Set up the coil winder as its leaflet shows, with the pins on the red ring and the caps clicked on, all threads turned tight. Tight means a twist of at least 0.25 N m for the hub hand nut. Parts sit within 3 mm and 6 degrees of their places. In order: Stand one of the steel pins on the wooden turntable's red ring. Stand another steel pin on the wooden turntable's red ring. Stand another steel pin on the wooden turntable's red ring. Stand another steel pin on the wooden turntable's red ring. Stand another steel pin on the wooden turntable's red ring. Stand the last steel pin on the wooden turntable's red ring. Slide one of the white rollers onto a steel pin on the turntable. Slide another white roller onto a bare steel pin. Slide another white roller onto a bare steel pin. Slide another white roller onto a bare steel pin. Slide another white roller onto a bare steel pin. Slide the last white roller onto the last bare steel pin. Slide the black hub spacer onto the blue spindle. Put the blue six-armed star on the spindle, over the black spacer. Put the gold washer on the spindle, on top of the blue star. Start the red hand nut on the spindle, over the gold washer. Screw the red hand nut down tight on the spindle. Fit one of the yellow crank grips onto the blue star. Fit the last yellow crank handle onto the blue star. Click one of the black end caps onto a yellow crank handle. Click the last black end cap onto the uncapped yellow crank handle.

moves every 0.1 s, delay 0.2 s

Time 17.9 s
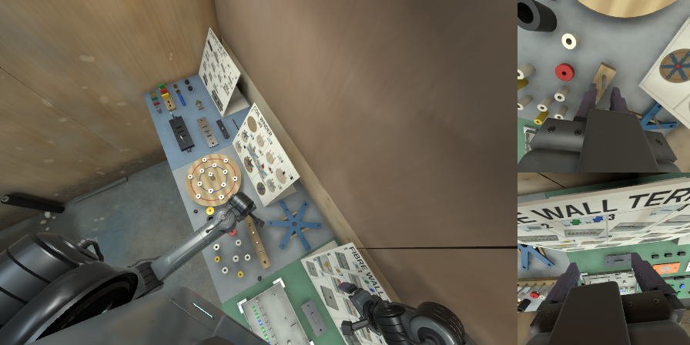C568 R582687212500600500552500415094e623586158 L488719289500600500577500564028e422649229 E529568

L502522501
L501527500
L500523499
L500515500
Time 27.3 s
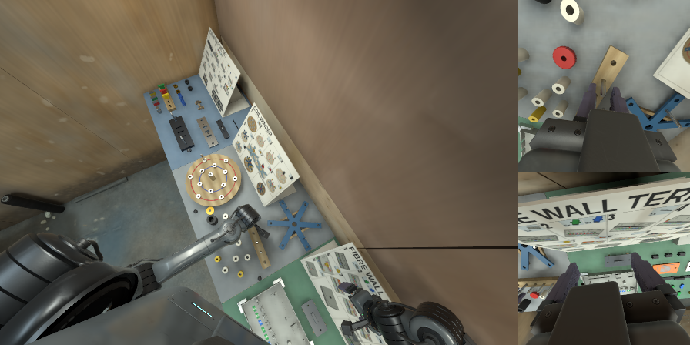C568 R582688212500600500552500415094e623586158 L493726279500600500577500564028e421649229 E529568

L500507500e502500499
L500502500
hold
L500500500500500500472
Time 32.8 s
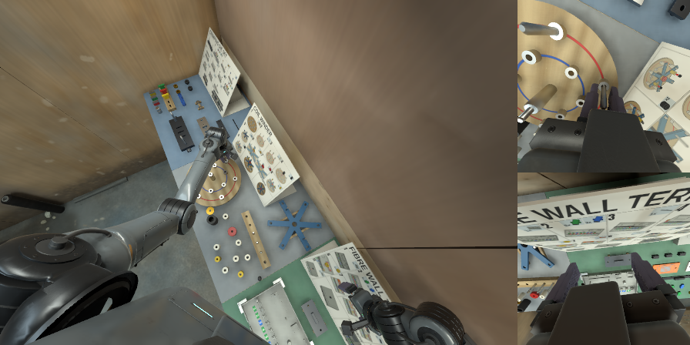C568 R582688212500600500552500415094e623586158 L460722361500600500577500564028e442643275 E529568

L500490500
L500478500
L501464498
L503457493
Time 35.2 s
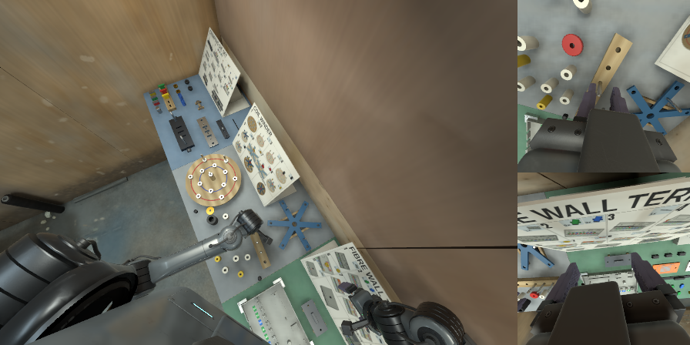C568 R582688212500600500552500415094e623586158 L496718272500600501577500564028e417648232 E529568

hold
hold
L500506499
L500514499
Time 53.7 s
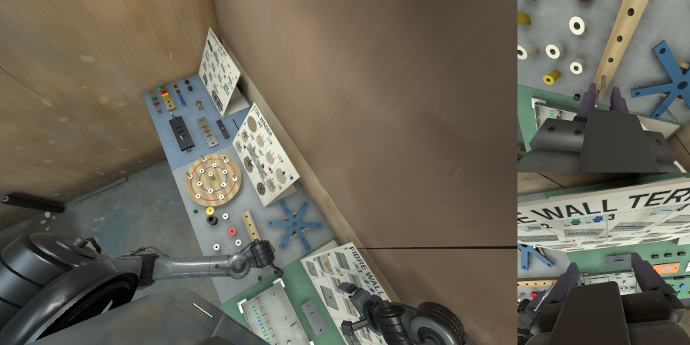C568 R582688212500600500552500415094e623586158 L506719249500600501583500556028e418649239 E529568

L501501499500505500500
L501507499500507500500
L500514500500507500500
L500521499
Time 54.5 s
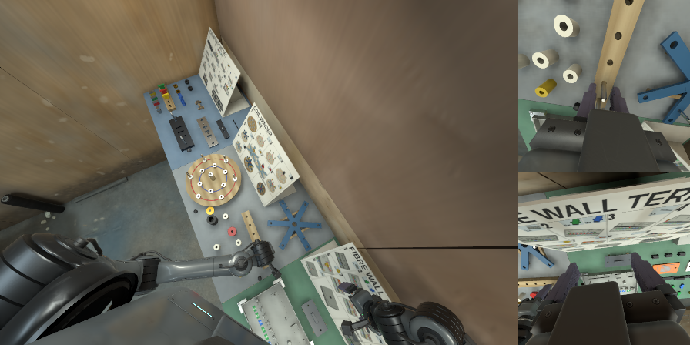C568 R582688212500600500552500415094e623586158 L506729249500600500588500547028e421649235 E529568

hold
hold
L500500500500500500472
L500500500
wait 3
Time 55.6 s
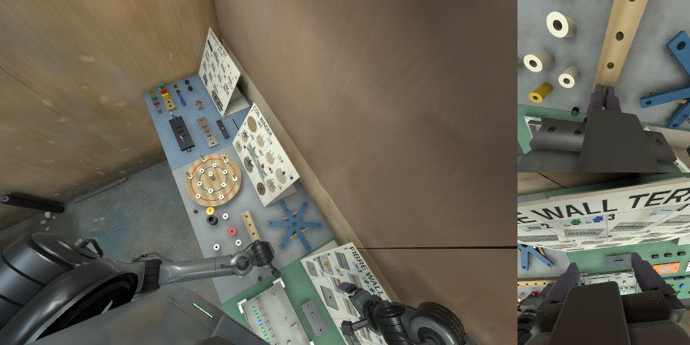C568 R582688212500600500552500415094e623586158 L506732249500600500588500547009e422649234 E529568

hold
L500489500
L499477501
L497465503
L493458506
L480468517
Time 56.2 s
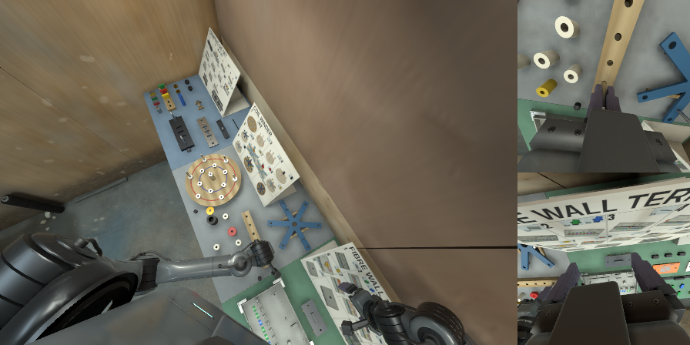C568 R582688212500600500552500415094e623586158 L506725249500600500588500547009e420649235 E529568

L467484528
L460496532
L459500533
L460502534
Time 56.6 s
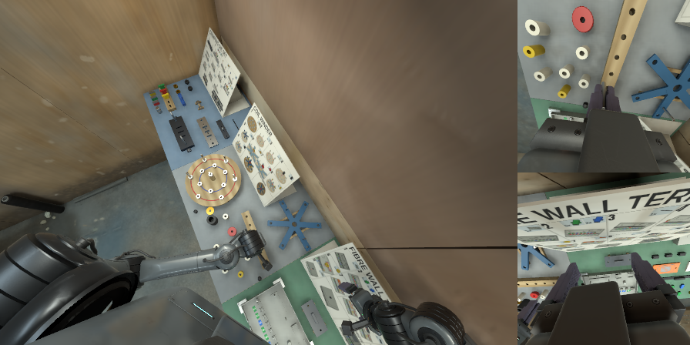C568 R582688212500600500552500415094e623586158 L495713258500600500588500547009e411647236 E529568

L460502535
L459502535
L459502535
L459502534
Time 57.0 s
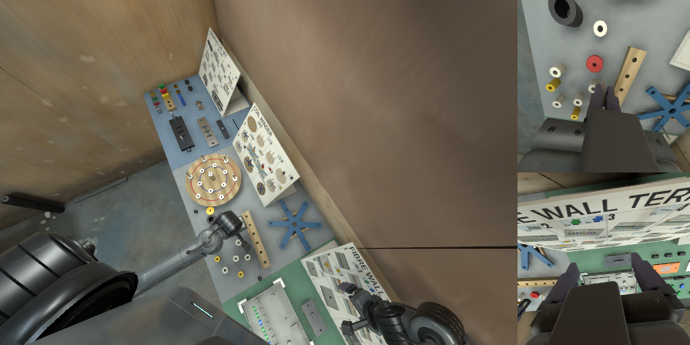C568 R582688212500600500552500415094e623586158 L477714273500600499588500547009e407643221 E529568

L459502534
L459502535
L459502535
L459502534
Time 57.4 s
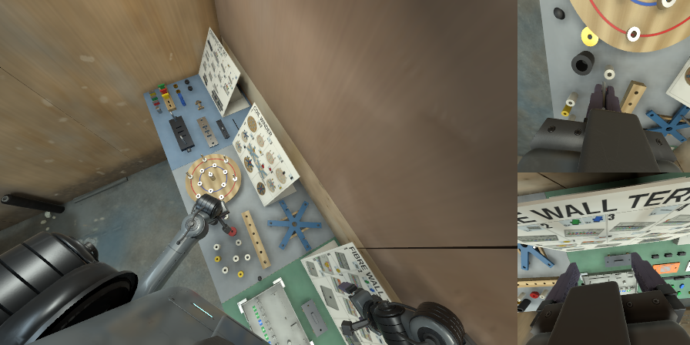C568 R582688212500600500552500415094e623586158 L459715288500600500588500547009e418642209 E529568

L460502534
L461502534
L463501532
L471501525
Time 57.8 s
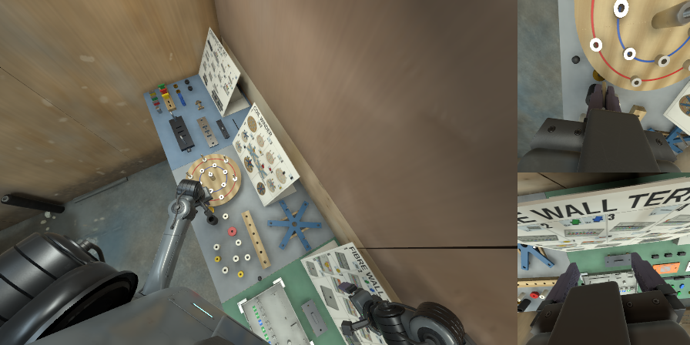C568 R582688212500600500552500415094e623586158 L441715302500600500588500547009e432645212 E529568

L481501517
L491500509
hold
hold
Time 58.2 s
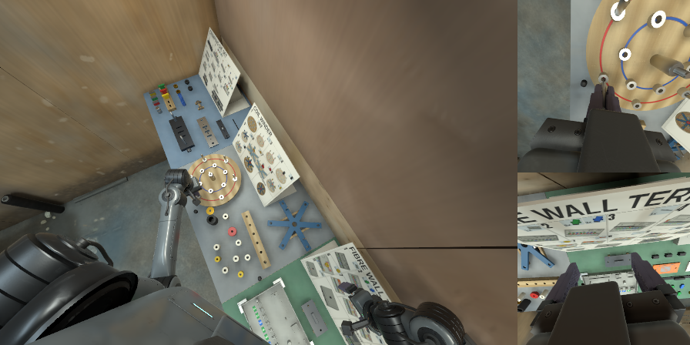C568 R582688212500600500552500415094e623586158 L429716312500600500588500547009e437649222 E529568

hold
L500502500
L500505500
L500508500
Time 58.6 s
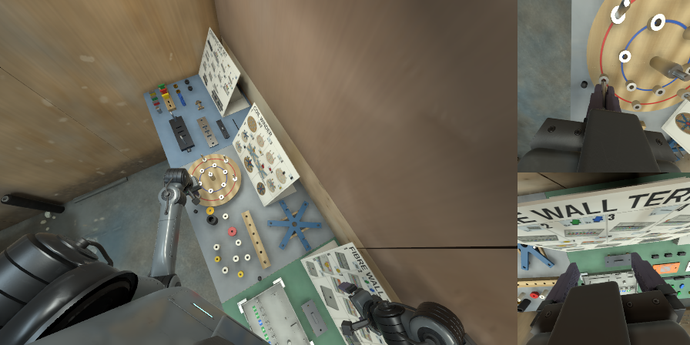C568 R582688212500600500552500415094e623586158 L429716312500600500588500547009e437649223 E529568

L500510500
L500511500
L500510500
L500506500
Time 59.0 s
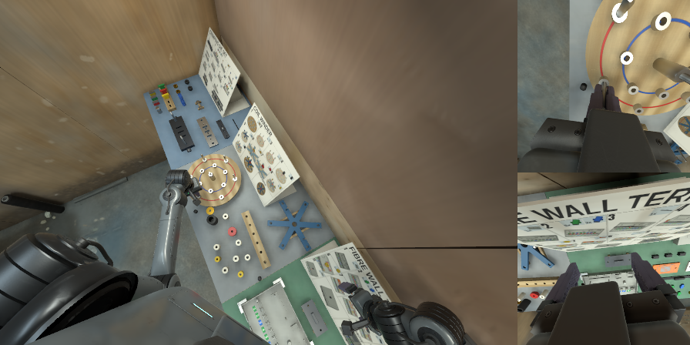C568 R582688212500600500552500415094e623586158 L429720312500600500588500547009e437649223 E529568

hold
hold
L501501500500500500519
hold
hold
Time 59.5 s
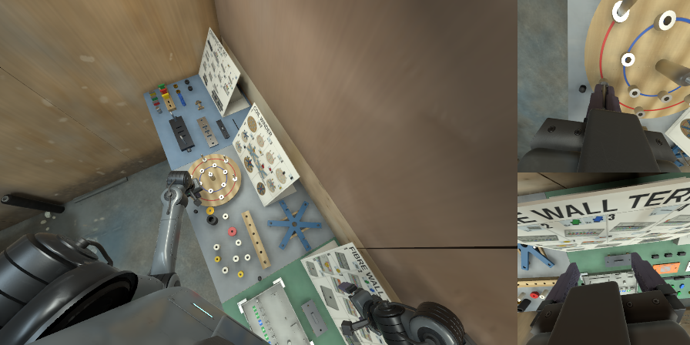C568 R582688212500600500552500415094e623586158 L429722312500600500588500547009e436649224 E529568

hold
hold
hold
L500498500
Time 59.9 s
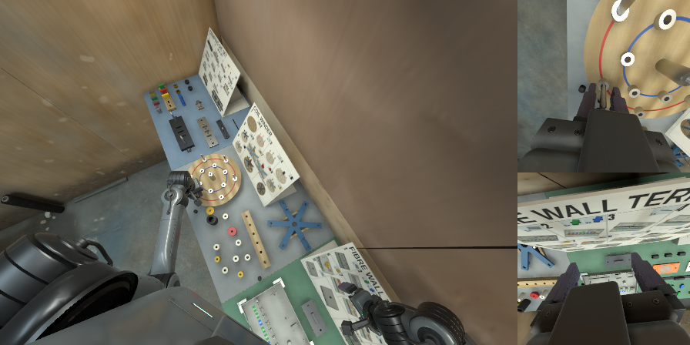C568 R582688212500600500552500415094e623586158 L429722312500600500588500547028e436649224 E529568

L500489500
L500478500
L501465499
L504457496e509498493
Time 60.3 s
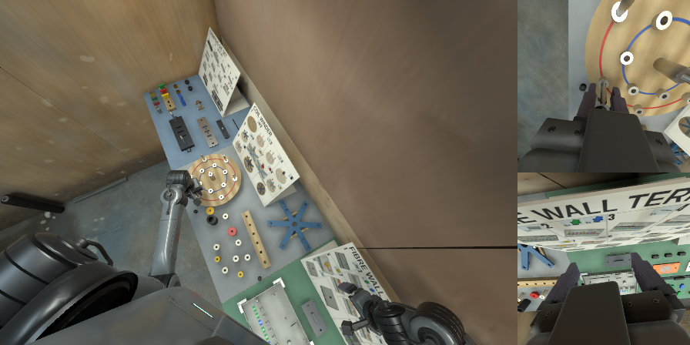C568 R582688212500600500552500415094e623586158 L429719312500600500588500547028e437649224 E529568

L517467485
L530484473
L537498465
L538505465
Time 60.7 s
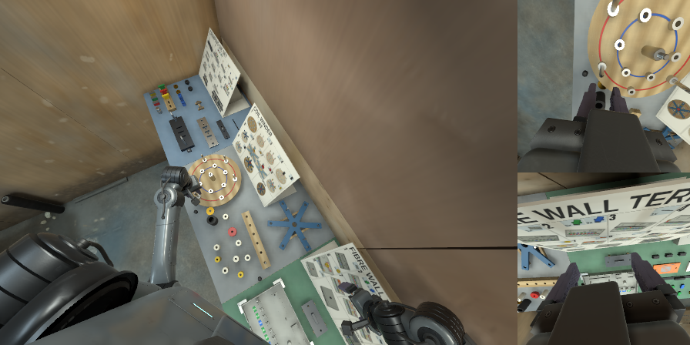C568 R578689207500600500552500414094e618587153 L431705303500600500589500546028e435649215 E529568

L539508466
L540509465
L540510464
L540509464
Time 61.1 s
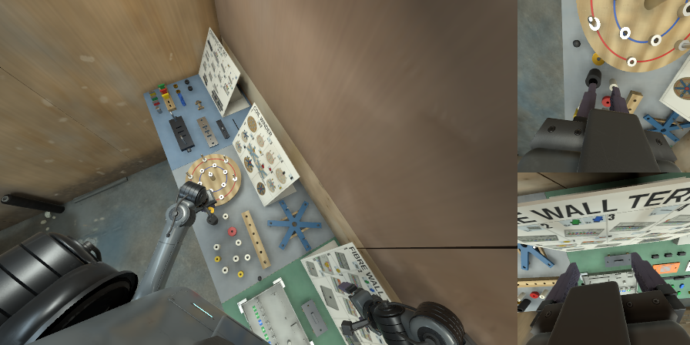C568 R582688212500600500552500415094e623586158 L451706293499600500588501547028e428643207 E529568

L540509464
L540509464
L541509464
L541509464
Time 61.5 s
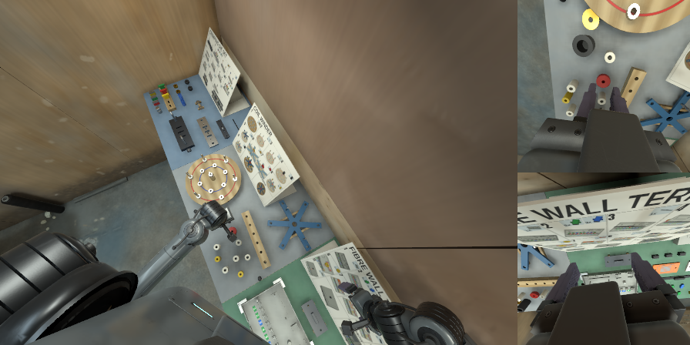C568 R582688212500600500552500415094e623586158 L469709277499600500588501547028e409640211 E529568

L540510464
L539509464
L539509464
L539509465
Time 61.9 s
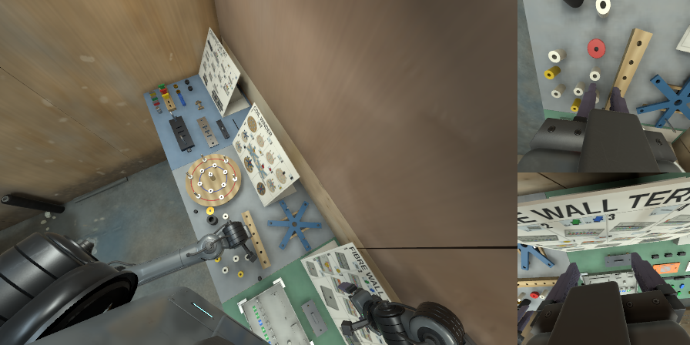C568 R582688212500600500552500415094e623586158 L487713261499600500588500547028e403643228 E529568

L539509466
L536508467
L528506474
L519504483
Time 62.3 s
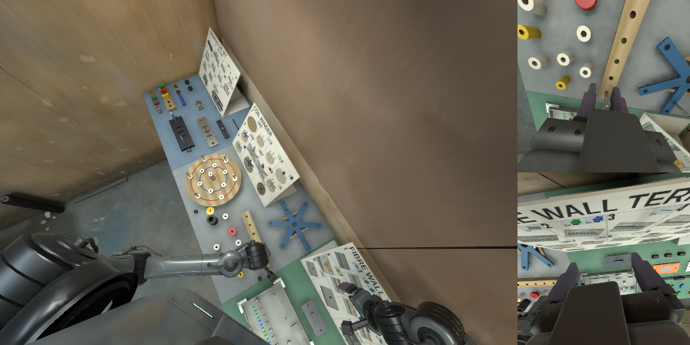C568 R582688212500600500552500415094e623586158 L504717246499600500588500547028e413648239 E529568

L509502492
L503500498
hold
hold
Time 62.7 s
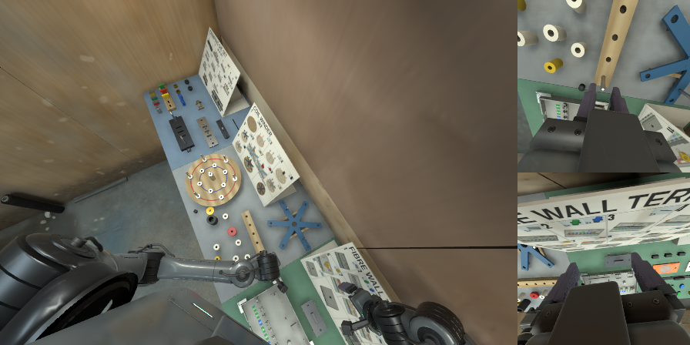C568 R582688212500600500552500415094e623586158 L511719239500600500588500547028e422650241 E529568

L500501499500503500500
L500502499500505500500
L500508499500507500500
L500514499500507500500
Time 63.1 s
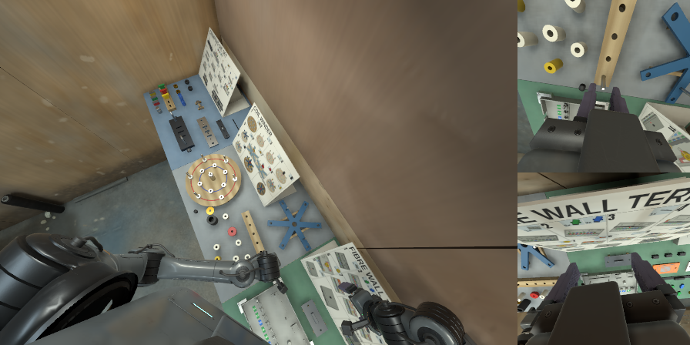C568 R582688212500600500552500415094e623586158 L511719239500600500590500544028e422650241 E529568

L500521499500504499500
L499525500
L499522500e504501499
L500515500e504501501
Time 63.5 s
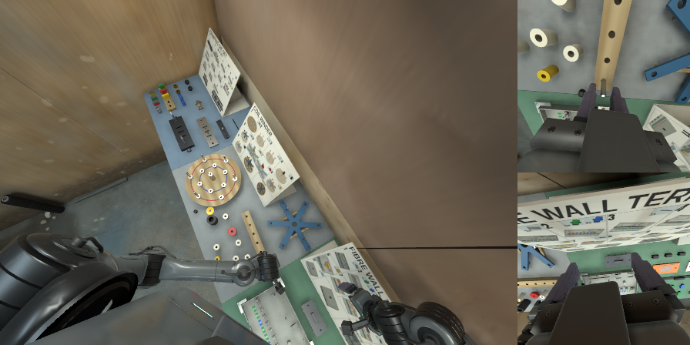C568 R582688212500600500552500415094e623586158 L511726239500600500593500538028e423650240 E529568

L501508501500500500500e503500500
hold
hold
L500500501500500500472
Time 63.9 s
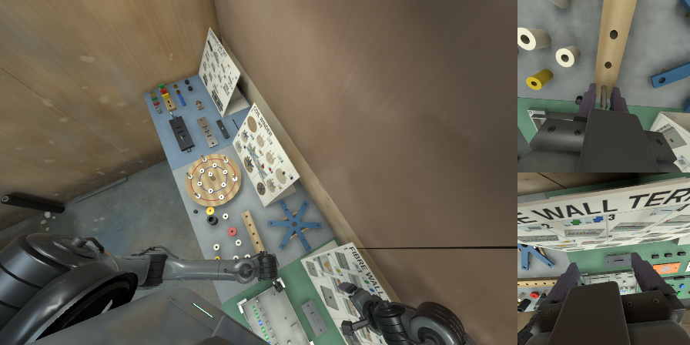C568 R582688212500600500552500415094e623586158 L511732239500600500593500537028e424650239 E529568

hold
hold
hold
hold
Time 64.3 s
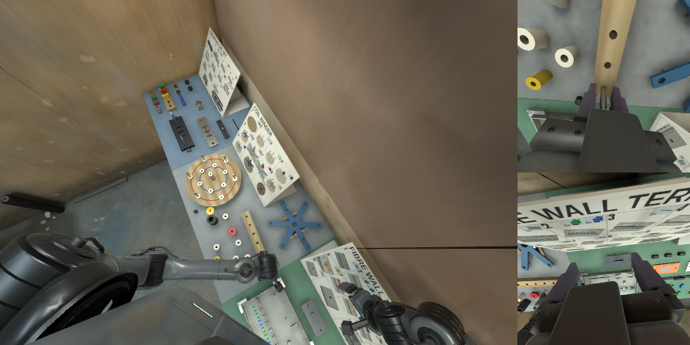C568 R582688212500600500552500415094e623586158 L511732239500600500593500537028e424650239 E529568

hold
hold
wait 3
L500489500
L499476501
